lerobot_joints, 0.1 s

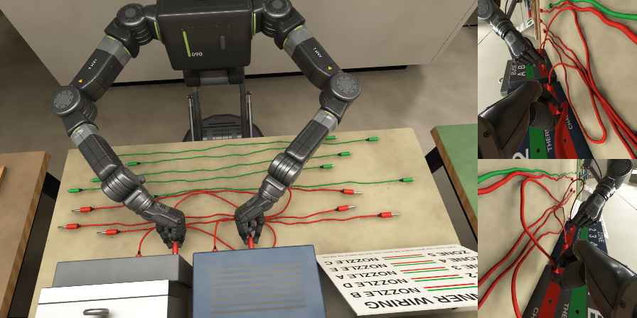R joints 82 35 -79 73 97 -36 -81, 689 -118 56, 72 4 -70, -5 100 0, 3, tips 15 34 124, 16 59 126, 6 45 62, -10 43 55, -22 42 51. L joints 82 33 -81 77 78 -31 -62, 691 92 55, 76 3 -65, -3 100 0, 3, tips 15 -34 125, 16 -59 127, 7 -45 63, -10 -44 55, -23 -42 50. Torso joints 246. Base. Camera 881 63 887, -47 1 -88, 6 100 -2
{"right_j1.pos": 82.2, "right_j2.pos": 35.0, "right_j3.pos": -79.3, "right_j4.pos": 72.7, "right_j5.pos": 97.0, "right_j6.pos": -35.7, "right_j7.pos": -81.2, "right_grip.pos": 3, "right_thumb_x.pos": 15.4, "right_thumb_y.pos": 34.5, "right_thumb_z.pos": 124.4, "right_index_x.pos": 15.7, "right_index_y.pos": 59.4, "right_index_z.pos": 126.0, "right_middle_x.pos": 6.4, "right_middle_y.pos": 45.1, "right_middle_z.pos": 62.1, "right_ring_x.pos": -10.2, "right_ring_y.pos": 43.1, "right_ring_z.pos": 55.4, "right_little_x.pos": -21.9, "right_little_y.pos": 42.5, "right_little_z.pos": 50.5, "left_j1.pos": 81.5, "left_j2.pos": 32.9, "left_j3.pos": -80.6, "left_j4.pos": 76.8, "left_j5.pos": 78.2, "left_j6.pos": -30.9, "left_j7.pos": -62.2, "left_grip.pos": 3, "left_thumb_x.pos": 14.9, "left_thumb_y.pos": -34.3, "left_thumb_z.pos": 124.8, "left_index_x.pos": 15.9, "left_index_y.pos": -59.2, "left_index_z.pos": 126.5, "left_middle_x.pos": 6.7, "left_middle_y.pos": -44.7, "left_middle_z.pos": 62.8, "left_ring_x.pos": -10.0, "left_ring_y.pos": -43.6, "left_ring_z.pos": 55.3, "left_little_x.pos": -22.5, "left_little_y.pos": -41.6, "left_little_z.pos": 50.3, "t1.pos": 246.4, "forward.pos": 0.0, "left.pos": 0.0, "turn_left.pos": 0.0}

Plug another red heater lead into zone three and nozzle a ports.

{"right_j1.pos": 82.2, "right_j2.pos": 35.0, "right_j3.pos": -79.3, "right_j4.pos": 72.8, "right_j5.pos": 97.0, "right_j6.pos": -35.7, "right_j7.pos": -81.1, "right_grip.pos": 0, "right_thumb_x.pos": 17.0, "right_thumb_y.pos": 51.4, "right_thumb_z.pos": 118.5, "right_index_x.pos": 18.0, "right_index_y.pos": 42.1, "right_index_z.pos": 119.8, "right_middle_x.pos": 6.4, "right_middle_y.pos": 45.1, "right_middle_z.pos": 62.0, "right_ring_x.pos": -10.6, "right_ring_y.pos": 42.4, "right_ring_z.pos": 55.9, "right_little_x.pos": -21.5, "right_little_y.pos": 42.5, "right_little_z.pos": 49.9, "left_j1.pos": 81.5, "left_j2.pos": 32.9, "left_j3.pos": -80.6, "left_j4.pos": 76.8, "left_j5.pos": 78.2, "left_j6.pos": -30.9, "left_j7.pos": -62.2, "left_grip.pos": 0, "left_thumb_x.pos": 18.0, "left_thumb_y.pos": -54.2, "left_thumb_z.pos": 117.9, "left_index_x.pos": 18.9, "left_index_y.pos": -39.9, "left_index_z.pos": 119.4, "left_middle_x.pos": 6.7, "left_middle_y.pos": -44.7, "left_middle_z.pos": 62.9, "left_ring_x.pos": -10.7, "left_ring_y.pos": -43.4, "left_ring_z.pos": 55.6, "left_little_x.pos": -22.2, "left_little_y.pos": -41.5, "left_little_z.pos": 50.4, "t1.pos": 246.4, "forward.pos": 0.2, "left.pos": 0.0, "turn_left.pos": 0.0}
